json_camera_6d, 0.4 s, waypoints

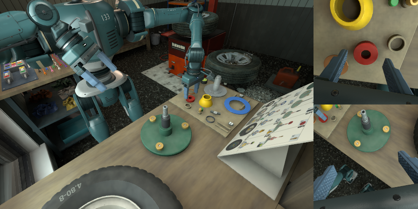R -160 -91 476, 59 62 52, -5 67 -74, 110. L 181 -58 771, 6 75 66, -80 43 -42, 64. Base. Camera 526, -6 -75 -66
{"right": {"position": [-0.160, -0.091, 0.476], "rotation": [0.808, -0.411, -0.423, -0.048, 0.669, -0.742], "gripper": 0.110}, "left": {"position": [0.181, -0.058, 0.771], "rotation": [0.603, 0.503, -0.619, -0.795, 0.434, -0.423], "gripper": 0.064}, "base": [0.000, 0.000, 0.000]}

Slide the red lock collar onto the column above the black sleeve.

{"right": {"position": [-0.160, -0.091, 0.475], "rotation": [0.808, -0.411, -0.423, -0.048, 0.669, -0.742], "gripper": 0.110}, "left": {"position": [0.182, -0.038, 0.788], "rotation": [0.602, 0.495, -0.627, -0.796, 0.434, -0.422], "gripper": 0.064}, "base": [0.000, 0.000, 0.000]}
